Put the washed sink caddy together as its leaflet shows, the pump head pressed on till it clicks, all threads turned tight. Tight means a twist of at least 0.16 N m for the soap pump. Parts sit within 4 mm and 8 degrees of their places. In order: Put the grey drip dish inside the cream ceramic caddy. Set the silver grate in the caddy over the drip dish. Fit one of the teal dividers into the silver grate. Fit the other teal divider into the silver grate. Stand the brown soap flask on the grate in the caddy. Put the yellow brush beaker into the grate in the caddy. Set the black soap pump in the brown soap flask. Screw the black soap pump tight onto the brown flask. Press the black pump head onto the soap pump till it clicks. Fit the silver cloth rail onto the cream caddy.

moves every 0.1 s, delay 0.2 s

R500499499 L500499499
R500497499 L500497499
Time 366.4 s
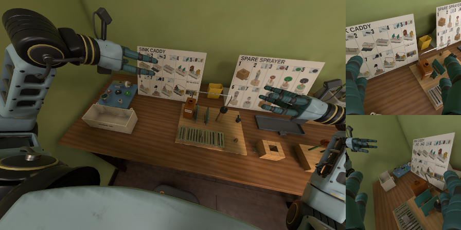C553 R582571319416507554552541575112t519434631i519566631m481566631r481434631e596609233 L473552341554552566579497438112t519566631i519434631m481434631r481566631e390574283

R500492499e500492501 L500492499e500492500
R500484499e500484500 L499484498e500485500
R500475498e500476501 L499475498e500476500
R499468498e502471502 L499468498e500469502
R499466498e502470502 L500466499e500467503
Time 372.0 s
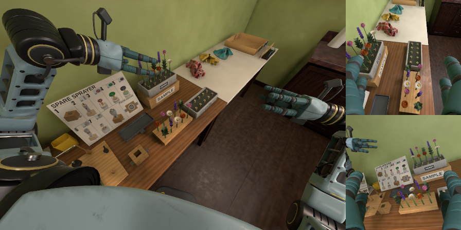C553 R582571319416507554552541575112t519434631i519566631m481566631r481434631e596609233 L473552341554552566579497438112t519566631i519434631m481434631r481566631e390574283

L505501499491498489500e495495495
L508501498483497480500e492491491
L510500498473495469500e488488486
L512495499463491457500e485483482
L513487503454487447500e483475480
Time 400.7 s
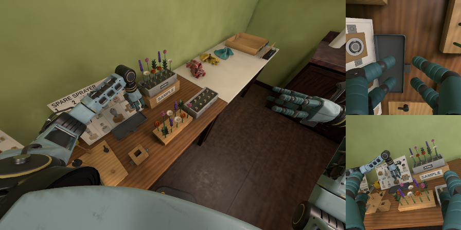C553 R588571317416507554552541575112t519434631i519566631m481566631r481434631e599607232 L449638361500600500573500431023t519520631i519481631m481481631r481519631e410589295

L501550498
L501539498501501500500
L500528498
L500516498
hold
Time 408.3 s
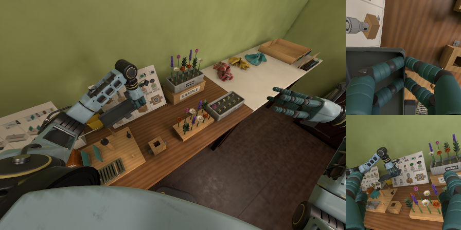C553 R588571316416507554552541575112t519434631i519566631m481566631r481434631e599607232 L454625356500600500571500430000t519508629i519495629m481494629r481507630e409587296

B475513577
B475513579
B474513581
B474513581
B475513580
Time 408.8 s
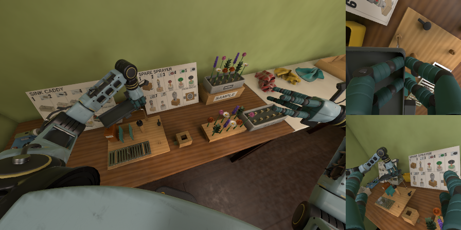C553 R589571316416507554552541575112t519434631i519566631m481566631r481434631e599607232 L454625356500600500571500430000t519508629i519495629m481494629r481507630e410587295

B475513578
B476512575
B477512571
B479511566
B481510560
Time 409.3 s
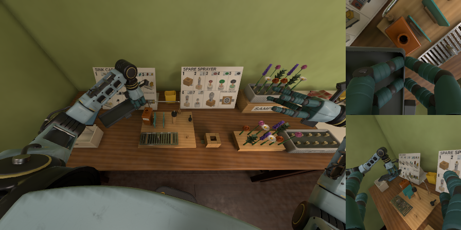C553 R589571317416507554552541575112t519434631i519566631m481566631r481434631e599607232 L454625356500600500571500430000t519508629i519495629m481494629r481507630e410587296

B483509553
B486508546
B488506538
B491505529
B494504520
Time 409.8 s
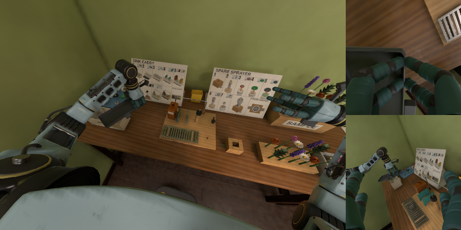C553 R589571317416507554552541575112t519434631i519566631m481566631r481434631e600607233 L454625357500600500571500430000t519508629i519495629m481494629r481507630e410587296

B497502511
hold
Li500519489m500522486
hold
hold
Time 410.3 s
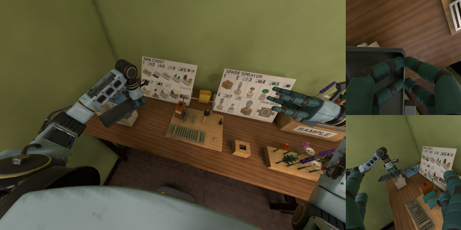C553 R589571317416507554552541575112t519434631i519566631m481566631r481434631e599607233 L454625357500600500571500430000t519508629i519495629m481494629r481507630e410587296

hold
hold
hold
hold
hold
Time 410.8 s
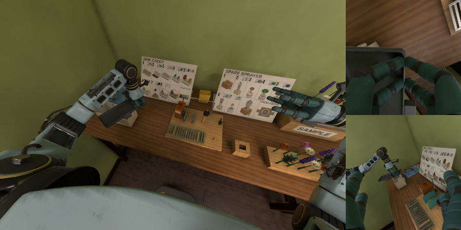C553 R589571317416507554552541575112t519434631i519566631m481566631r481434631e599607232 L454625356500600500571500430000t519508629i519495629m481494629r481507630e410587296

L491504488500507500500
L481509477501515501500
L473513467501521501500
L469514464501523501500
L468515462500525500500
L468516463500525501500
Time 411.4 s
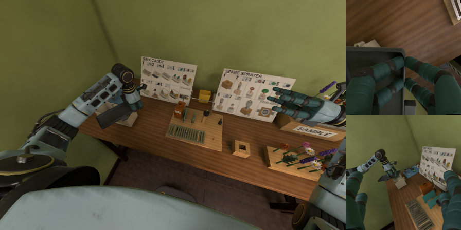C553 R588571317416507554552541575112t519434631i519566631m481566631r481434631e599607232 L448628350499600501560502420000t519508629i519495629m481494629r481507630e400585288

L468517465500525501500
L468517467500524501500
L468517469500524501500
L468518471500523501500
L466520474500524501500
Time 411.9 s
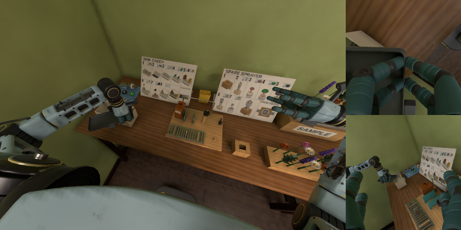C553 R589571317416507554552541575112t519434631i519566631m481566631r481434631e599607232 L435635336499600503529503404000t519508629i519495629m481494629r481507630e385572275

L465522476500524500500
L465523480500524500500
L465523484500523500500
L467521490501521501500
L470520493501518501500
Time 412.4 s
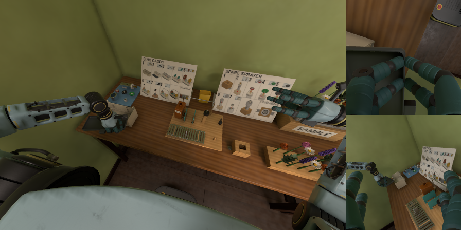C553 R589571317416507554552541575112t519434631i519566631m481566631r481434631e599607233 L422644327500600503497503400000t519508629i519494629m481494629r481507630e381550272

L476516496501514501500
L483512497501510501500
L490506498500506501500
hold
hold
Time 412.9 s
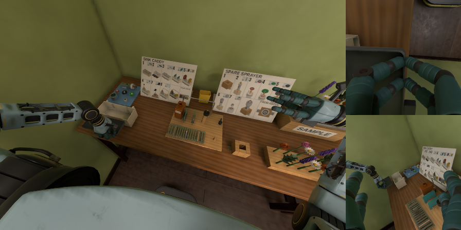C553 R589571317416507554552541575112t519434631i519566631m481566631r481434631e599607233 L412651325500600504475504403000t519508629i519494629m481494629r481507630e382547272

Lt500487494m500523486r500474483
L500499499501500500500
hold
hold
hold
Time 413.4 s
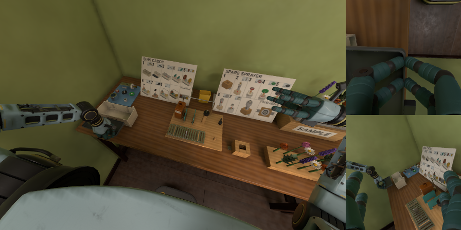C553 R589571317416507554552541575112t519434631i519566631m481566631r481434631e599607233 L411652325500600504473504404000t519508629i519494629m481494629r481507630e382547272

L501516500501499500500
L502531501502498500500
L503542502502497500500
L504542503502497501500
L504535505502497501500
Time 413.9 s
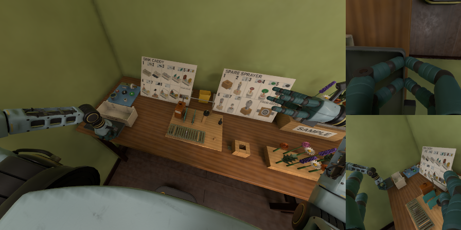C553 R589571317416507554552541575112t519434631i519566631m481566631r481434631e599607233 L411659326501600505475505403000t519508629i519494629m481494629r481507630e381556271

L505525507
L506515510501498501500
L506507513
L506502516
L505500516
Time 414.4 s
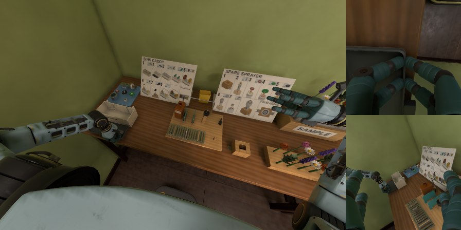C553 R589571317416507554552541575112t519434631i519566631m481566631r481434631e599607233 L413669329500600506478506403000t519508629i519494629m481494629r481507630e383570270

L504499511501500500500
hold
hold
hold
hold
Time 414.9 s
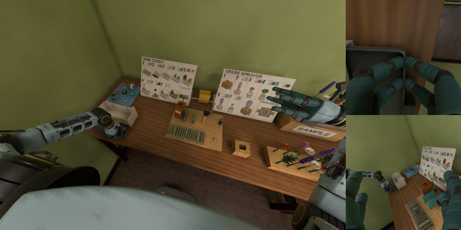C553 R589571317416507554552541575112t519434631i519566631m481566631r481434631e599607233 L415670334500600506478506403000t519508629i519494629m481494629r481507630e385576271

hold
L501500505500502500500
L501500512500504500500
L502500517500505500500
L503501518500504500500t500490495i500515492m500518489r500480488
L503500513t500497499i500505498m500506497r500493497
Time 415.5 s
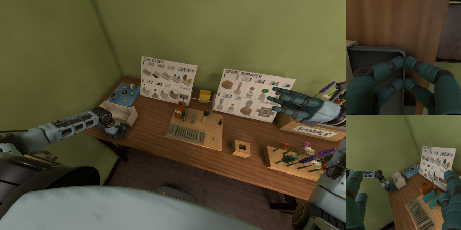C553 R589571317416507554552541575112t519434631i519566631m481566631r481434631e599607233 L415670337500600506475506403000t519508629i519494629m481494629r481507630e387579272

L502500507t500501500i500499500m500499500r500501500
Lt500503500i500497500m500497500r500503500
Lt500504500i500496500m500496500r500504500
hold
Lt500501500
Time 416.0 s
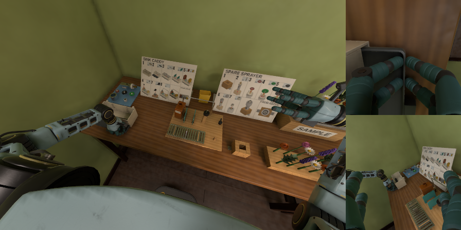C553 R589571317416507554552541575112t519434631i519566631m481566631r481434631e599607233 L415670340500600506473506404003t519511629i519491629m481491630r481510630e389582273

Lt500501500i500497500m500497500r500503500
Lt500502501i500496501m500496501
Lt500503501i500496501m500496501r500503500
L500499499i500496501m500497501r500502501
Lt500502501m500498501r500502501
L500498499i500498501
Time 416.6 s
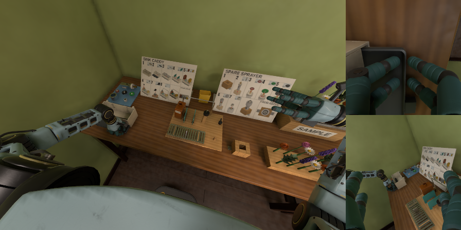C553 R589571317416507554552541575112t519434631i519566631m481566631r481434631e599607233 L415670341500600506473506404013t519515630i519485630m481485630r481515631e389582273

L500491499
L499484499500501500500t500497500i500503500m500503500r500497500
L495484497500506500500t500495499i500507498m500507498r500492498
L490489495500512501500t500497500i500503500m500502500r500497500
L485496494500517501500t500494498i500509497m500510497r500490497
L482500493499520501500t500501500i500499501m500499501r500501501
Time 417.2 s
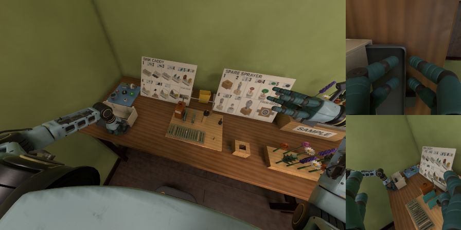C553 R589571317416507554552541575112t519434631i519566631m481566631r481434631e599607233 L415666340500600506470506405009t519513631i519488630m481488630r481512630e387578273

L481502493499520501500m500498501r500502501
L483502493499520500500t500503501
L484501494500520500500
L485501494500519501500
L485500494500520501500
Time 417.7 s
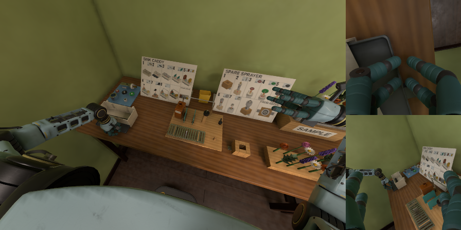C553 R589571317416507554552541575112t519434631i519566631m481566631r481434631e599607233 L409667338501600505448505415008t519513631i519488631m481489631r481511631e385575272

L486499494499521501500
L486499494499522501500
L486499494499524501500
L487498494499525501500
L487497495499525501500
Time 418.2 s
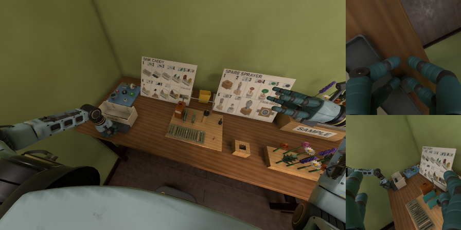C553 R589571317416507554552541575112t519434631i519566631m481566631r481434631e599607233 L402667336501600504424504435009t519513631i519488631m481488631r481512631e383571271

L488497495499524501500
L489497495499523501500
L489497495500523501500
L489497495500523501500
L489498495500523501500
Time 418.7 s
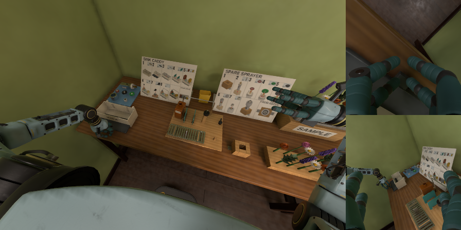C553 R589571317416507554552541575112t519434631i519566631m481566631r481434631e599607233 L397666334501600502407502464009t519513631i519488631m481488631r481512631e383567271

L490498495499523501500
L490499496499523501500
L491502496499524501500
L493506497499522501500
L496511498499521501500
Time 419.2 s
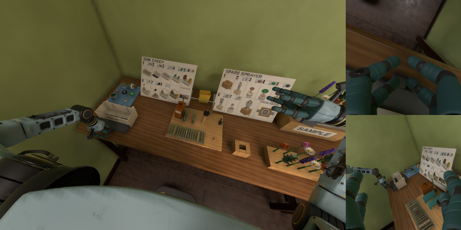C553 R589571317416507554552541575112t519434631i519566631m481566631r481434631e599607233 L393666333501600502400501492009t519513631i519488631m481488631r481512631e382565271

L498515499500520501500
L500517501500520501500
L502513507500515501500
L505507513
L507500518
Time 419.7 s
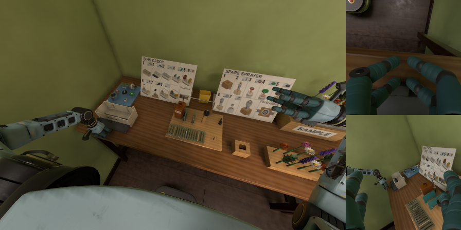C553 R589571317416507554552541575112t519434631i519566631m481566631r481434631e599607233 L391671333500600500403500525009t519513631i519488631m481488631r481512631e384572271

L508497521
L508497523
L508498524
L507498522
L507499519
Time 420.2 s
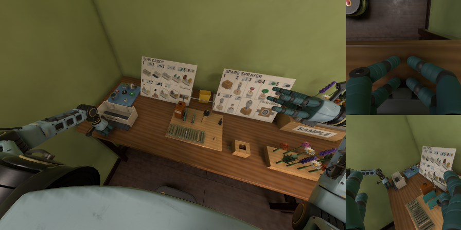C553 R589571317416507554552541575112t519434631i519566631m481566631r481434631e599607233 L394671341500600500404500530009t519513631i519488631m481488631r481512631e388580275

L506499516
L505499513
L504499508
hold
hold
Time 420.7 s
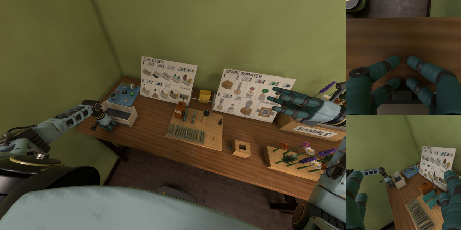C553 R589571317416507554552541575112t519434631i519566631m481566631r481434631e599607232 L396671348500600500404500529009t519513631i519488631m481488631r481512631e393584279

hold
hold
L499494496
L498487492r500501500
L497479489
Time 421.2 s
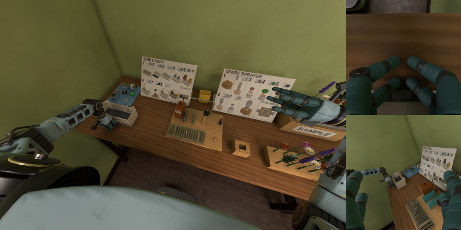C553 R589571317416507554552541575112t519434631i519566631m481566631r481434631e599607233 L396671349500600500404500529009t519513631i519488631m481488631r481512631e393584279

L497472488
L497465489
L498463491500497499500
L499471494500481499500r500499500
L500483496500462499500
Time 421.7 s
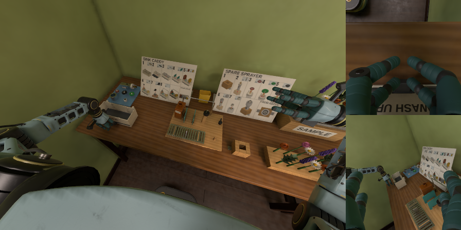C553 R589571317416507554552541575112t519434631i519566631m481566631r481434631e599607233 L395662345499600501404499529009t519513631i519488631m481488631r481513631e386574275

L500493498499447499500
L500497499499440499500
L500498499500438500500
L500499498500437500500
L501499498500437500500
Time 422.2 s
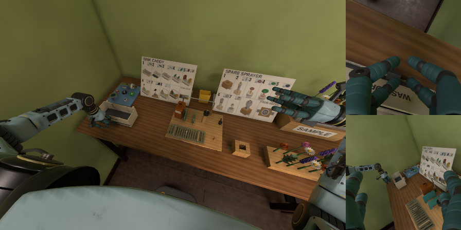C553 R589571317416507554552541575112t519434631i519566631m481566631r481434631e599607233 L395656344500600500404500472009t519513631i519488631m481488631r481512631e385572274

L501499499500436500500e501500501
L500499499500436500500
L500500499500436500500
L500500499501437500500
L504499498501439500500t500506500i500493500m500493500r500507500
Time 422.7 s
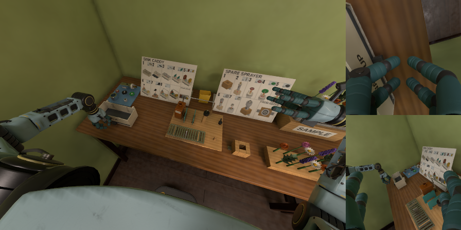C553 R589571317416507554552541575112t519434631i519566631m481566631r481434631e599607233 L395656344500600500460500408009t519513631i519488631m481488631r481512631e385572274

L522497492502451498500t500507500i500492500m500492500r500508500
L543496485504465495500
L559495480506476493500
L567495477507481492500
L570494476507483492500
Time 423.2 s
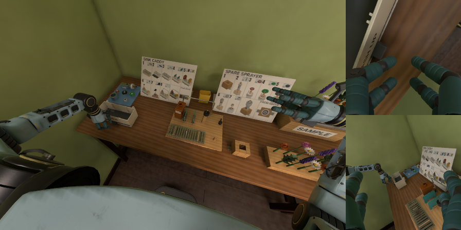C553 R589571317416507554552541575112t519434631i519566631m481566631r481434631e599607232 L403656342502600503529502404023t519519631i519481631m481481631r481519631e384569272

L572494477506483491500
L573494479507484491500
L573495482507484491500
L573495486507484492500
L573494489507483492500
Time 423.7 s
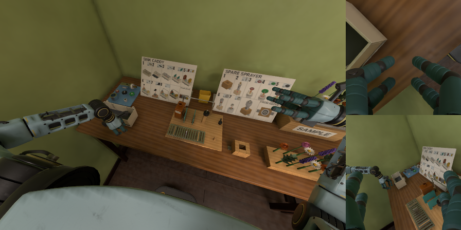C553 R589571317416507554552541575112t519434631i519566631m481566631r481434631e599607233 L430654334509599514551507414024t519520631i519480631m481480631r481520631e383569271

L574494492507483492500
L574494494508483492500
L574494495508484492500
L574494497508484492500
L573494500508484492500e551550508
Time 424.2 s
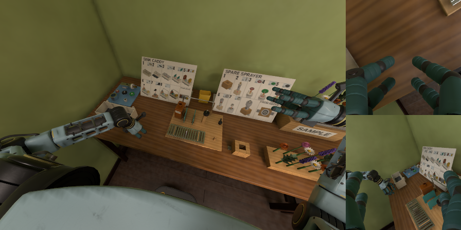C553 R589571317416507554552541575112t519434631i519566631m481566631r481434631e599607233 L460653331515595526570508429024t519520631i519480631m481480631r481520631e393590271

L573494502508483492500e556546509
L573494505508483492500e561541510
L573494506508484492500e565535510
L573494508508484492500e568529509
L572495508508484492500e569522508
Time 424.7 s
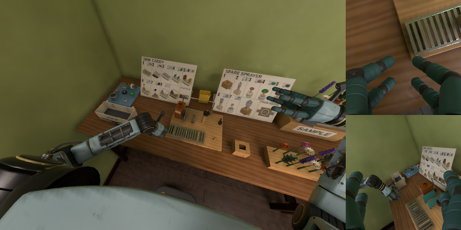C553 R589571317416507554552541575112t519434631i519566631m481566631r481434631e599607233 L486651332517591538584507446024t519520631i519480631m481480631r481520631e410606274

L567495508507485493500
L559496507506487494500
L545497505505490495500
L531498503504493496500
L517499501
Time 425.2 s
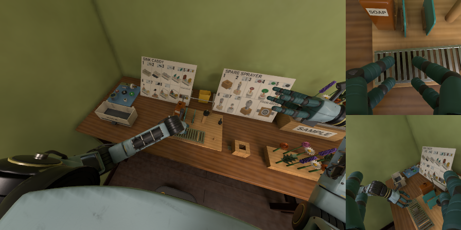C553 R588571317416507554552541575112t519434631i519566631m481566631r481434631e599607233 L516648336515585551595502468024t519520631i519480631m481480631r481520631e440615277

hold
hold
hold
hold
L499500500
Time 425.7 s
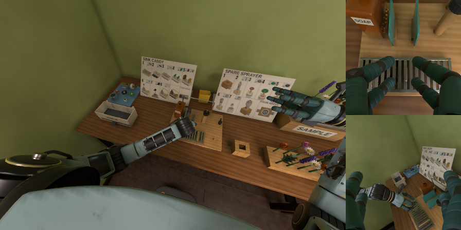C553 R588571317416507554552541575112t519434631i519566631m481566631r481434631e599607233 L522648337515583554596500472024t519520631i519480631m481480631r481520631e445615277

hold
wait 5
L500511498
L501521498
L502528498e501501497
L502529498
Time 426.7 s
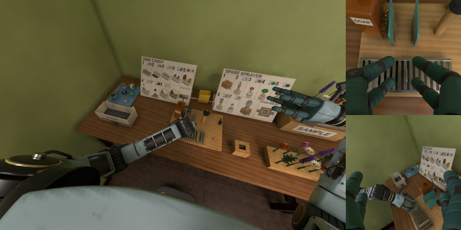C553 R588571317416507554552541575112t519434631i519566631m481566631r481434631e599607233 L522650337515583553596500472024t519520631i519480631m481480631r481520631e445615277

L501526499
L500523499
L499515499
hold
L498503499
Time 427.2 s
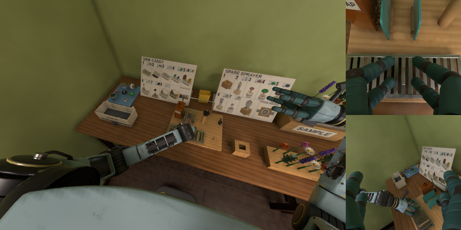C553 R588571317416507554552541575112t519434631i519566631m481566631r481434631e599607233 L523660337515583554596500472024t519520631i519480631m481480631r481520631e445616275

Lt500495500i500505500m500505500r500495500
hold
Lt500495500m500505500r500495500
Lt500495500i500505500m500505500r500495500
Lt500495500i500505500m500505500r500495500
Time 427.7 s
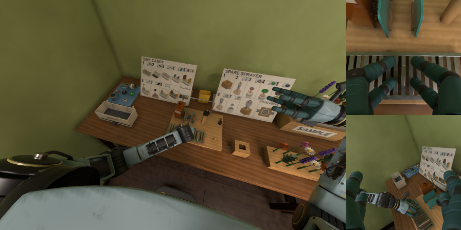C553 R588571317416507554552541575112t519434631i519566631m481566631r481434631e599607233 L523662337515583554596500472016t519516631i519483631m481483631r481517631e445616275

Lt500495500m500505500r500495500
Lt500495500i500505500m500505500r500495500
Lt500495500i500505500m500505500r500495500
Lt500495500i500505500m500505500r500497500
Lt500499500i500505500m500500499r500500499
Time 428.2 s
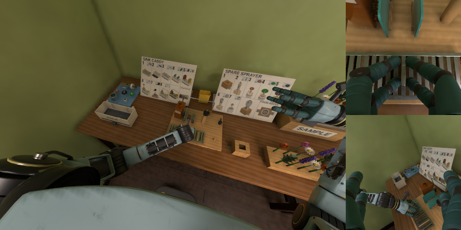C553 R588571317416507554552541575112t519434631i519566631m481566631r481434631e599607233 L523662337515583554596500472003t519509631i519490631m481490631r481510631e445616275

Lt500498499i500503499m500505498r500495498
Lt500492496i500511495m500513494r500486494
Lt500487493i500517490m500521490r500478489
hold
Lm500521489r500479489
